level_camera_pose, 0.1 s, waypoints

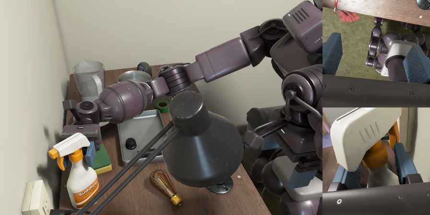R -209 524 503, 6 -1 -100, -100 0 -6, 51. L 245 433 407, 0 100 0, -21 0 98, 94. Camera 681, 0 59 81, 100 0 0
R448631376506499400400500494051 L561608352500600500479500598094

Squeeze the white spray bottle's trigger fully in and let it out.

R448631376506499400400500494000
